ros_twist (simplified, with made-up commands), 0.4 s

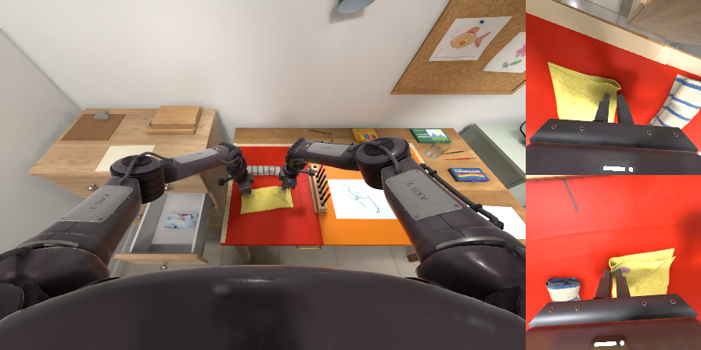R 560 -103 765, -1 16 -99, -100 -2 0, 9. L 539 71 765, 3 -16 -99, 97 22 0, 13. Base. Head 0 56. Camera 127 0 1516, 56 0 -83, 0 -100 0

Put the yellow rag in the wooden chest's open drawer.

right_twist: {linear: {x: -0.011, y: 0.000, z: 0.001}, angular: {x: 0.00, y: 0.00, z: 0.00}}
right_gripper: {position: 0.005}
left_twist: {linear: {x: -0.011, y: -0.004, z: 0.000}, angular: {x: -0.01, y: 0.00, z: 0.00}}
left_gripper: {position: 0.004}
cmd_vel: {linear: {x: 0.000, y: 0.000}, angular: {z: 0.000}}
head: {pan: 0.00, tilt: 0.00}
